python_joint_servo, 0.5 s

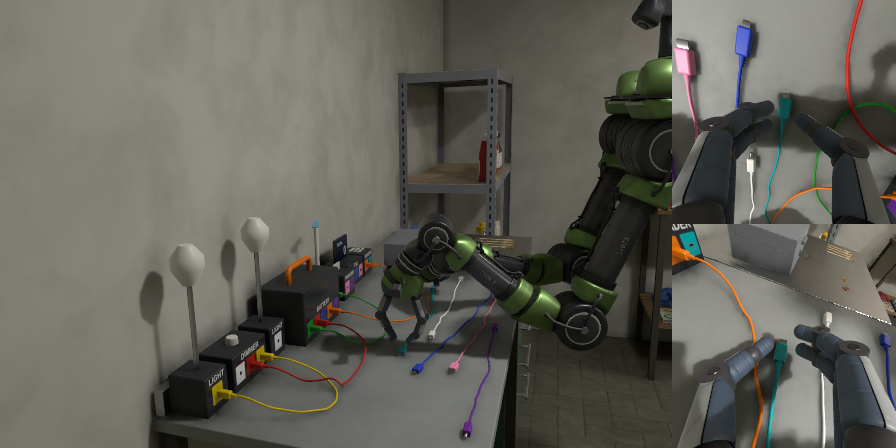R joints -39 22 86 -54 -85 160, 585 -70 44, 17 -87 -45, -90 -32 28, 23, tips 0 -20 145, 12 19 147, -12 20 147. L joints 15 16 114 5 -90 165, 562 356 43, 0 9 -100, 100 1 0, 23, tips 0 21 146, 12 -19 147, -12 -19 147. Torso joints 565. Base. Camera 262 1466 526, 36 -91 -20, -93 -36 -4
right.servo_j([-0.678, 0.389, 1.500, -0.946, -1.484, 2.797])
right.gripper.move(0.023)
right.move_thumb(0.000, -0.020, 0.145)
right.move_index(0.012, 0.019, 0.147)
right.move_middle(-0.012, 0.020, 0.147)
left.servo_j([0.269, 0.274, 1.993, 0.095, -1.570, 2.883])
left.gripper.move(0.023)
left.move_thumb(0.000, 0.021, 0.146)
left.move_index(0.012, -0.019, 0.147)
left.move_middle(-0.012, -0.019, 0.147)
torso.move(0.565)
base.move(0.000, 0.000, 0.000)

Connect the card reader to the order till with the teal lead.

right.servo_j([-0.679, 0.385, 1.421, -0.957, -1.447, 2.875])
right.gripper.move(0.014)
right.move_thumb(0.000, -0.016, 0.145)
right.move_index(0.012, 0.015, 0.147)
right.move_middle(-0.012, 0.015, 0.147)
left.servo_j([0.273, 0.235, 1.953, 0.113, -1.495, 2.854])
left.gripper.move(0.011)
left.move_thumb(0.000, 0.014, 0.146)
left.move_index(0.012, -0.013, 0.147)
left.move_middle(-0.012, -0.014, 0.147)
